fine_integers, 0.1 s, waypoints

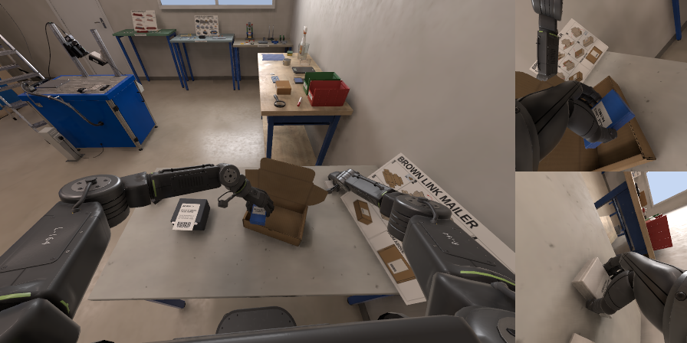R 636 -431 14, 4 -34 -94, 99 10 0, 49, tips 13 11 104, 18 72 105, 3 73 105, -10 73 102, -23 69 92. L 447 -34 136, -2 -5 -100, 27 96 -5, 49, tips 13 -10 105, 18 -71 105, 3 -71 105, -10 -71 102, -23 -70 92. Base. Camera 134 -7 700, 67 -5 -74, -7 -100 0
63638,-43072,1387,19154,21220,-3357,4873,1273,1113,10422,1782,7238,10503,342,7254,10516,-1027,7311,10204,-2301,6867,9180,44678,-3387,13634,-4276,-31005,813,4885,1307,-964,10465,1797,-7097,10541,345,-7121,10501,-1029,-7132,10227,-2346,-6996,9205,0,0,0

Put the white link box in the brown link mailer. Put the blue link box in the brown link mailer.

63585,-43013,1410,19123,21198,-3291,3467,1252,3357,9939,1761,5936,10412,352,6440,10410,-986,6931,10203,-2302,6871,9178,48486,-6774,11969,-6553,-30707,12,3489,1420,-3251,10054,1767,-5778,10442,350,-6522,10416,-1076,-6823,10209,-2346,-6984,9206,1,-6,5
